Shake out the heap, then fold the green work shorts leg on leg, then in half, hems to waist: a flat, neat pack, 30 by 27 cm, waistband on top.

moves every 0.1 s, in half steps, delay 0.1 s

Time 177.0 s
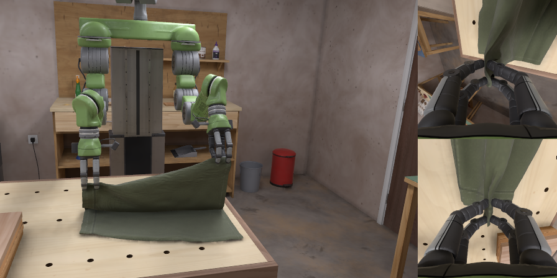C515 R411614526504599486527485405001t518497647i518514647m482511647r482494646e390573608 L514592540513588454476548585001t518505645i518488646m482495646r482511644e487574635

R492486527497500500500 L489476544499500499500
R492488527497500500500 L488480545
R492492527496500498500 L487484548
R492494530 L486488552499500501500
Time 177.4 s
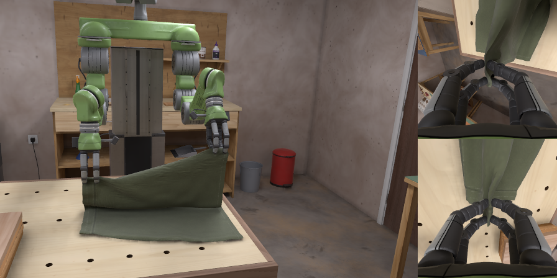C515 R409611531504599483527483405001t518497647i518514647m482511647r482494646e389574613 L511587549513587453477549584001t518505645i518488646m482495646r482511644e485575641

R491494534497500500500 L484490559
R491492534497500500500 L483492563
R491494534497500500500 L484492562500500500500
R491496531497500500500 L486494555
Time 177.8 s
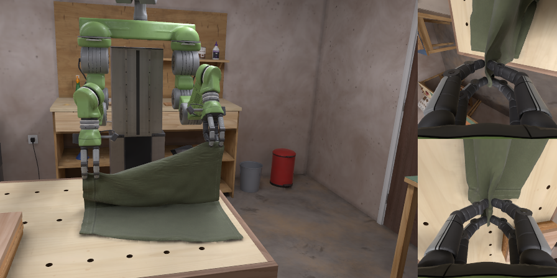C515 R407610538505598481526480406001t518497647i518514647m482511647r482494646e387577620 L508585561513587452477550584001t518505644i518488646m482495646r482511644e483578650

R492496527 L488496545500500500500
R495498515499500499500 L492502530
R498502507 L495508513
R500510500 L500522500
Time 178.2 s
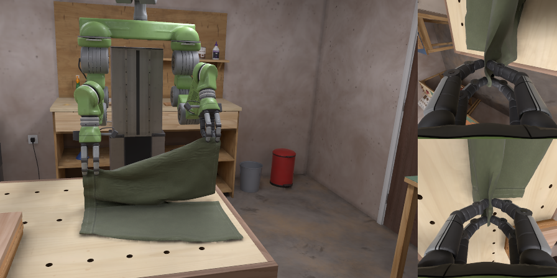C515 R406609543506598479526478406001t518497647i518514647m482511647r482494646e386578625 L505585570513586452477550583001t518505644i518488646m482495646r482511644e481579658

R500516497 L502532493503500500500e500516497
R502516496501498501500e500506497 L503532492e502518493
R502512496e500500494 L502526493
R501504499500500500500e499498496 L501512499
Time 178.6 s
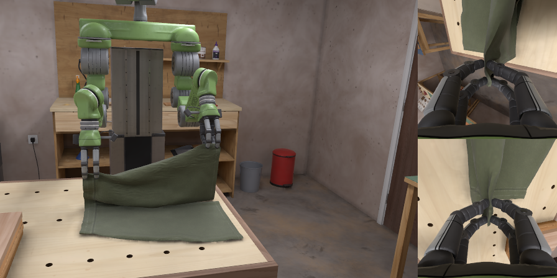C515 R406613542505598480527479406001t518497647i518514647m482511647r482494646e386580625 L506591569513587453477549584001t518505645i518488646m482495646r482511644e481583658

Re500502497 L500502503e500502500
hold
hold
hold
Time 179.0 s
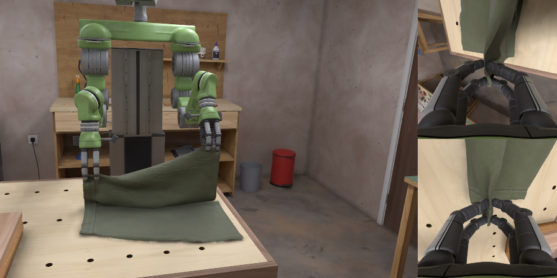C515 R406613542505598480527479406001t518497647i518514647m482511647r482494646e386580625 L506592568513587453477549584001t518505644i518488646m482495646r482511644e481584658

hold
hold
hold
L500498503
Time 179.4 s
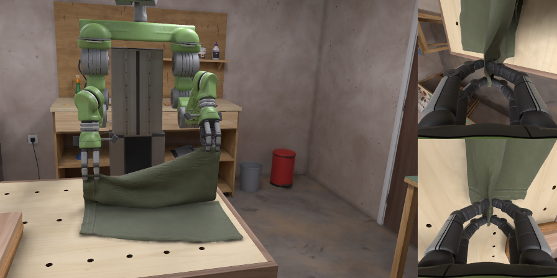C515 R406613542505598480527479406001t518497647i518514647m482511647r482494646e386580625 L506593568513587453477549584001t518505645i518488646m482495646r482511644e481584658

hold
hold
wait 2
R502500496 L502506493
R502504490503500500500 L506512483
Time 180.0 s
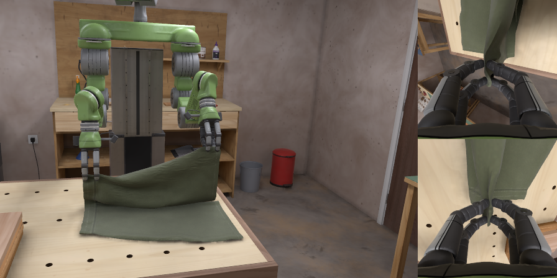C515 R406613542505598480527479406001t518497647i518514647m482511647r482494646e386580625 L506593568513587453477549584001t518505645i518488646m482495646r482511644e481584658

R505508485 L509518472501500501500
R506508480503500500500 L511524465
R508510476504500502500 L512528461
R506512475 L512528461
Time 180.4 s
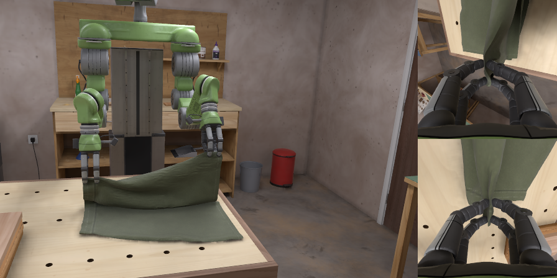C515 R407615538505598482527481405001t518497647i518514647m482511647r482494646e387579621 L508597562513588454476548585001t518505645i518488646m482495646r482511644e482584653

R505512476501500501500 L512528461
R505512479503500500500 L512530461500500500500
R506514478504500502500 L512530461
R506514478504500502500 L514532459
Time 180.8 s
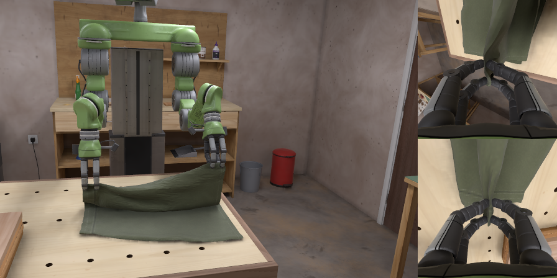C515 R409618533504599485527484405001t518497647i518514647m482511647r482494646e389577615 L511604553512588454476547585001t518505645i518488646m482495646r482511644e484584647

R508514479503500500500 L514532459
R505516479503500500500 L512532461
R505516479501500501500 L511532462500500500500
R506514480501500501500 L511532462
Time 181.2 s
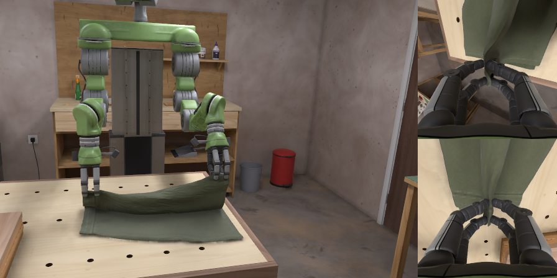C515 R410622527503599488527488404001t518497647i518514647m482511647r482494646e390575609 L514611543512588455476547585001t518505645i518488646m482495646r482511644e486583641

R506516480503500500500 L511532462500500500500
R503516480503500500500 L512534461501500499500
R505518482503500500500 L512534461
R505520482501500501500 L511534462500500500500
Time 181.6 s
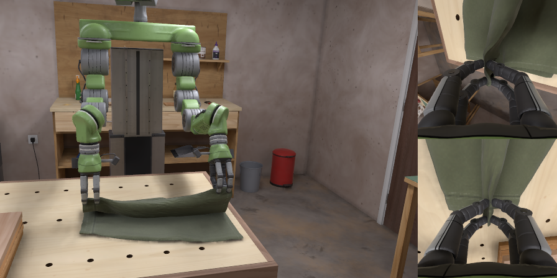C515 R412626522503600491527490404001t518497647i518514647m482511647r482494646e392574603 L516619534512589456476546586001t518505645i518488646m482495646r482511644e488581634

R505520482501498501500 L509534463
R505518482503498500500 L509534463500498500500
R505516485503500500500 L511530468
R503516489 L509526472500500500500
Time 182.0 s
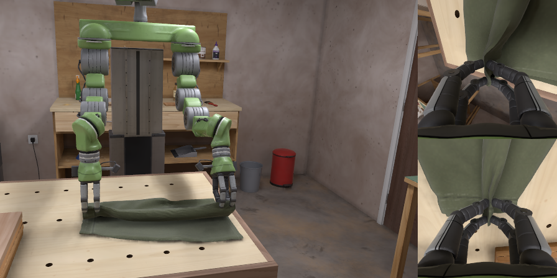C515 R413631518502600493528493404001t518497647i518514647m482511647r482494646e393572598 L519627526512590457476545586001t518505645i518488646m482495646r482511644e490577627

R502512493501500501500 L506520480
R500508494 L505514487
L503506494
hold
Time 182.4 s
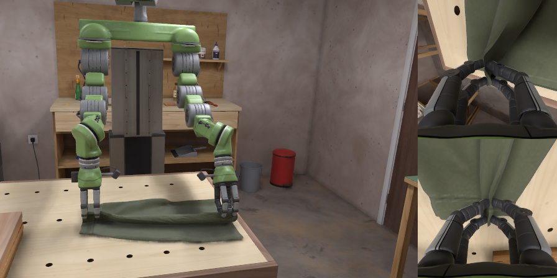C515 R414634515501600495527495404001t518497647i518514647m482511647r482494646e394570594 L520632520512590458476544586001t518505644i518488646m482495646r482511644e491573622

L500498503500500500500
hold
hold
R500504500 L500502506
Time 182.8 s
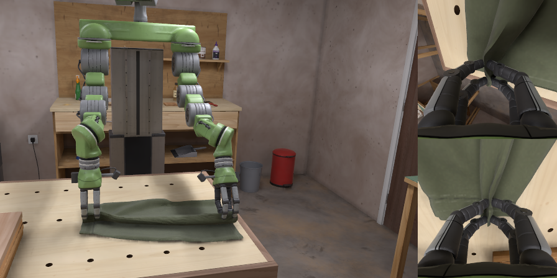C515 R414634515501600495527495404001t518497647i518514647m482511647r482494646e394570594 L520632520512590458476544586001t518505644i518488646m482495646r482511644e492573621

R500508497 L500506506
R500508497 L501510507
R500506497 L501510507
R500504500
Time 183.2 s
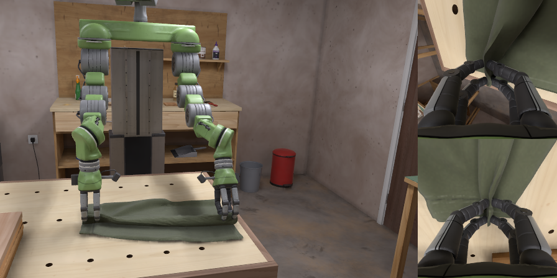C515 R414636514501600495527495404001t518497647i518514647m482511647r482494646e394569593 L520634520512590458476544586001t518505644i518488646m482495646r482511644e492574622

hold
L498498504
hold
Rt500533475i500452465m500453463r500543465 Lt500471480i500545466m500542465r500459471
R500496503t500520485i500464478m500466477r500530479 L500496503t500483489i500533479m500529479r500471483
R500494503t500493497i500493495m500496495r500500496 L500494503t500508499i500504495m500499496r500498497
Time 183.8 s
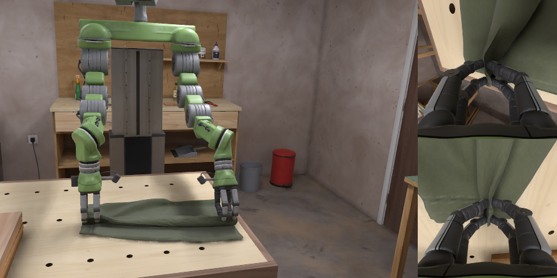C515 R414636514501600495527495404001t518497647i518514647m482511647r482494646e394570593 L520635520512590458476544586001t518505644i518488646m482495646r482511644e491574622

R500492503t500473500i500516500m500519500r500476501 L500490503t500526502i500482500m500475501r500520502
R498490504t500471501i500522501m500524500r500472501 L500488503t500528503i500476501m500471502r500524503
R498488504t500475501i500524502m500525501r500473501 L500488503t500522502i500476503m500472502r500524503
R500490503t500491500i500511500m500511500r500488500 L498488504t500507500i500489501m500488500r500510501
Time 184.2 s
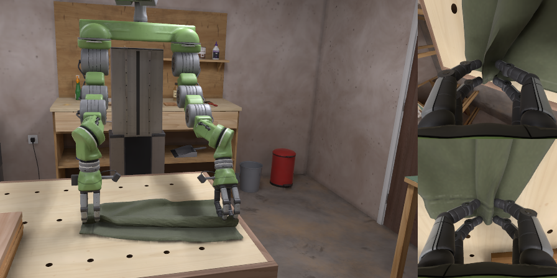C515 R414635514501600495527495404033t518475646i518524646m482523646r482477646e394569593 L521633520512590458476544586034t518527646i518477646m482478646r482524646e491574622

R500490503t500499500i500503500m500503500r500498500 L498488504i500498500m500498500r500502500
R500490503t500502500i500499500m500499500 L499488501
R500488503 L499488501t500499500
R500488503r500501500 L500486503
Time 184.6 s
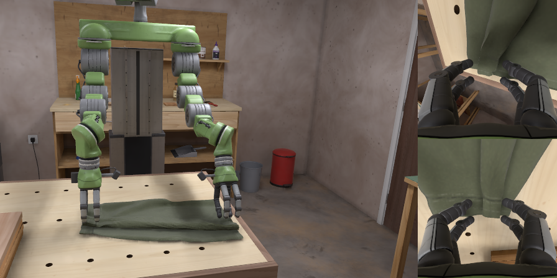C515 R414633514501600495527494404052t518466646i518534647m482534646r482466646e394568593 L521631520512590458476544586051t518534646i518467647m482466647r482534647e491573622

R500490503 L500488503
R500490503 L500488503
R499490501 L500488503
R499490501 L500488503
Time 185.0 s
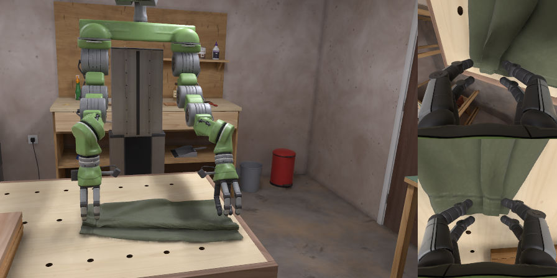C515 R414631514501600495527495404051t518467646i518533647m482534646r482466646e394567593 L521629520512590457476544586050t518533646i518467647m482467647r482534647e491572622

R500492503 L500490500
R501492501 L499492501
hold
hold
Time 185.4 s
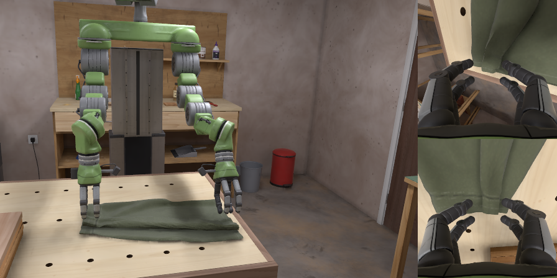C515 R414630513501600495527495404051t518467646i518533647m482534646r482466646e395567592 L521627520512590458476544586050t518533646i518467647m482467647r482534647e492572621

R498498504 L500498503
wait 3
L498496504
R500496506
hold
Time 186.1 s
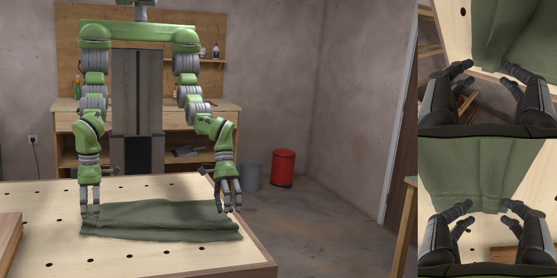C515 R414630513501600495527495404051t518467646i518533647m482534646r482466646e394567592 L521627520512590457476544586050t518533646i518467647m482467647r482534647e491572622

L500498506
R498500504
hold
R501496504499504499500t500494500i500506500m500506500r500494500 L498496504499498501500t500506500i500494500m500494500r500505500
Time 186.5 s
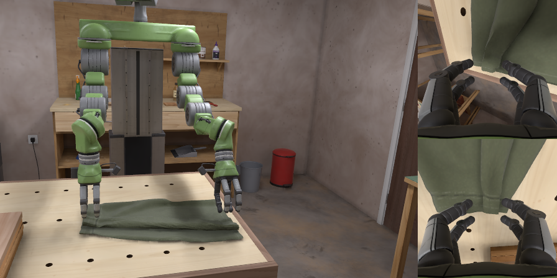C515 R414630514501600495527495404051t518467646i518533647m482534646r482466646e394567593 L521627520512590457476544586050t518533646i518467647m482467647r482534647e491572622

R503490506497508497500t500488500i500512500m500511500r500488500 L496492504497494503500t500511500i500489500m500489500r500511500
R504482510493514496500t500484500i500516500m500516500r500484500 L494488506496490507500t500516500i500484500m500484500r500516500
R505476511489520494500t500483500i500518500m500518500r500482500 L493484507493486510500t500517500i500482500m500482500r500518500
R508476512487524493500t500487500i500514500m500514500r500486500 L493482507491482511500t500514500i500485500m500485500r500515500
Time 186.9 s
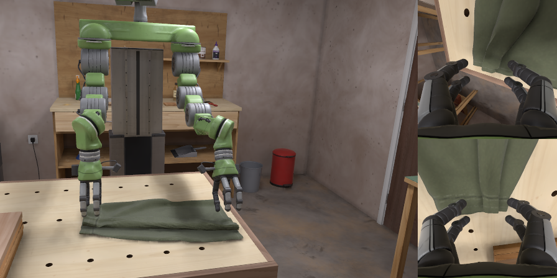C515 R415627515504599490517489402083t518450647i518549647m482549647r482451647e394569597 L520625521511589455468546583082t518550647i518452647m482451647r482549647e491573624

R510474513488526490500t500492500m500509500 L490482507491480511500
R511474512488526490500 L489482505491480511500
R511478512488528490500 L489484505491480511500
R511482512486528491500 L490486507491480514500
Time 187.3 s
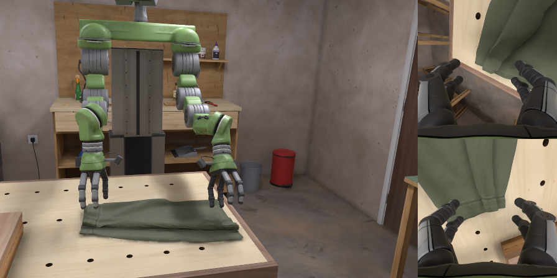C515 R417622516508598480499480402099t518442647i518557647m482558647r482443647e393572602 L518622521511587452454547575099t518558647i518443647m482443647r482557647e490575626

R511484512486526491500e499526528 L490486507491480514500e500500506
R514488512488526490500 L490488507491480511500
R512494513489526488500 L487492507491480511500
R511498512489526486500i500501500 L487496507490482512500
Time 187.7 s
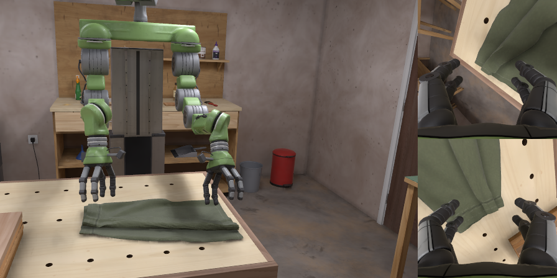C515 R420619518510595469478472407099t518442647i518557647m482558647r482443647e392577609 L516620522510585448439547564099t518558647i518443647m482443647r482558647e489576629

R512498510489524483500 L487496507491482514500
R514500512491524481500 L487500507491484517500
R515500513491524481500 L486498505490486518500
R518502513491524481500 L484500507490486518500
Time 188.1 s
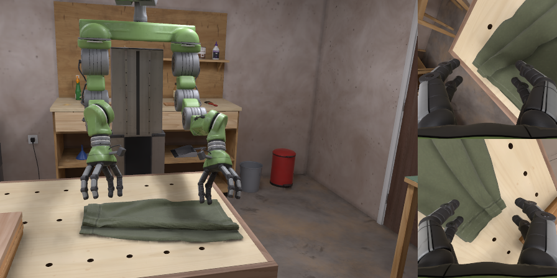C515 R423619520515591460457470415100t518442647i518558647m482558647r482443647e391581616 L513619523508582443426543552099t518558647i518443647m482443647r482558647e488579632

R517500512491524481500 L483500508490486518500
R517502512491524481500 L481502509490486518500
R518502513491522481500 L480502508490486518500
R520504512491522481500 L479502507490488518500
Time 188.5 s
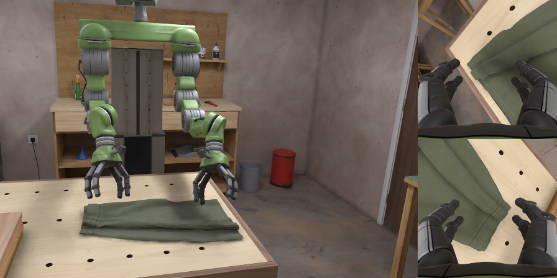C515 R427620522519585451438472427100t518442647i518558647m482558647r482443647e390585622 L509620524503578437416536540099t518558647i518443647m482443647r482558647e487582636

R518504510491524481500 L480504508491488520500
R518506510491524481500 L480504508491486520500
R518504510489524480500 L481504507490486518500
R518504510489524480500 L481504507490486518500
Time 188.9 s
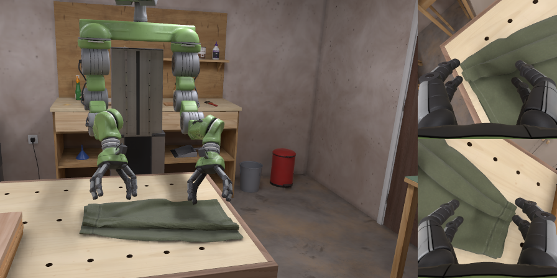C515 R431620523521579442423477441100t518442647i518558647m482558647r482443647e390589629 L504620525499574432408526529099t518558647i518443647m482443647r482558647e485586641

R515504510491524481500 L483506508490486518500
R514506509491524481500 L484506507490486518500
R514508506491522481500 L486508505490486518500
R513510505491522481500 L487508504490488518500
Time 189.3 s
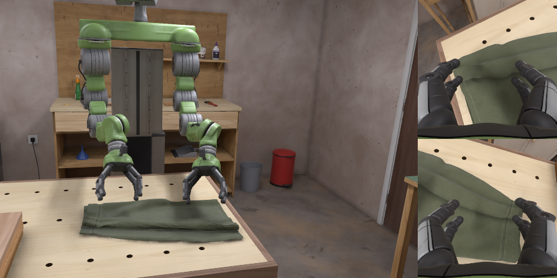C515 R435622525521571433411486457100t518442647i518558647m482558647r482443647e389592635 L501622526497568427403514517099t518558647i518443647m482443647r482558647e483589645

R511508503491524481500 L490510504491488520500
R508510503491524481500 L494512503491488517500
R507510502490522484500 L496518501493490513500
R503524500492516488500 L497530500496494507500
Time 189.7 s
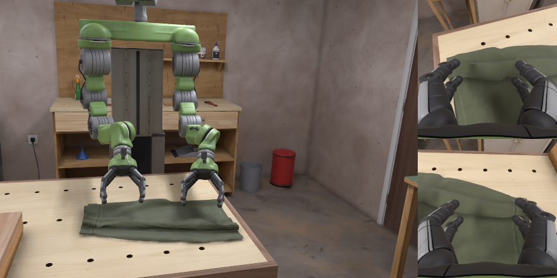C515 R437624525517564425403496474100t518442647i518558647m482558647r482443647e389595638 L499624526496562422400502507099t518558647i518443647m482443647r482558647e482592649

R501542499 L499542499
R500552497 L500546497
R500546497 L501540499500500500500
R499530499 L500524500
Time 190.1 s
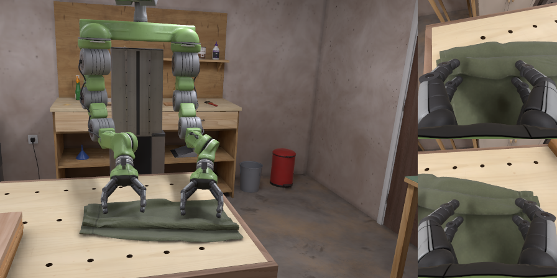C515 R438634524516561423402499479100t518442647i518558647m482558647r482443647e389598639 L499634525496562421400500506099t518558647i518443647m482443647r482558647e482594649

R499512501 L499508501
hold
hold
L500498503
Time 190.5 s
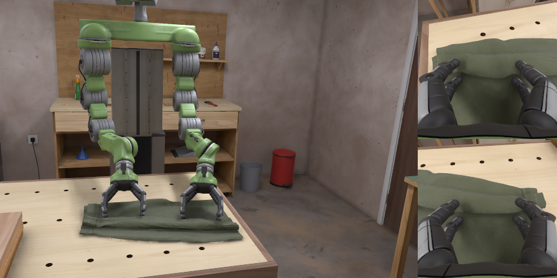C515 R437635524516561423402499479100t518442647i518558647m482558647r482443647e389598639 L499636525496561421400500506099t518558647i518443647m482443647r482558647e482594649

R500500500 L501500499
R500502494 L503500494
R503502489501502499500 L502500490500498500500
R505498485501504499500 L503500486500496500500
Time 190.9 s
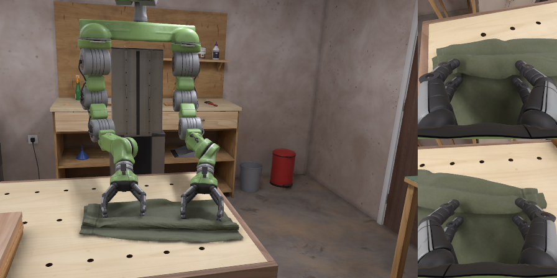C515 R438636523516562423402499479100t518442647i518558647m482558647r482443647e389598639 L499636524496562421400500506099t518558647i518443647m482443647r482558647e483594648

R505498482500506500500 L505498482500496500500
R506498480499506501500 L505498479500496500500
R506498480500506500500 L505498479500494500500
R505498479499506499500 L505498479500494500500
